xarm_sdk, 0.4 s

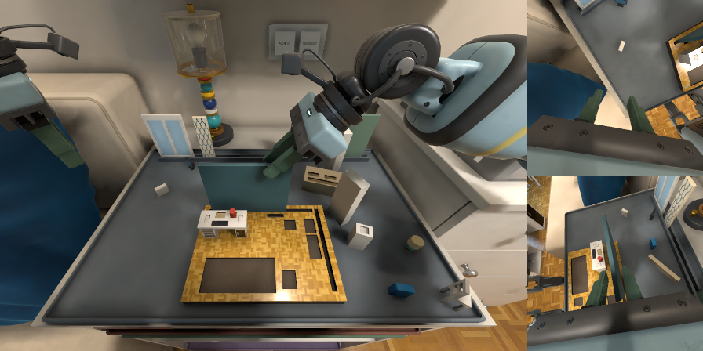R 474 -14 167, 0 64 -77, 100 0 0, 26. L 473 323 196, 1 -1 -100, -68 -74 0, 45. Base. Head 0 45. Camera 223 0 391, 71 0 -71, 0 -100 0
right.set_servo_cartesian([474.1, -13.9, 167.3, 179.8, -40.0, 90.2])
right.set_gripper_position(201)
left.set_servo_cartesian([472.9, 323.2, 195.7, -179.9, -0.9, -42.6])
left.set_gripper_position(351)
base.move(0.0, 0.0, 0.0)
head.move(0.0, 45.1)

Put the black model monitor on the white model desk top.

right.set_servo_cartesian([474.1, -13.9, 157.3, 179.8, -40.0, 90.4])
left.set_servo_cartesian([472.7, 323.2, 195.6, -179.9, -0.9, -42.6])
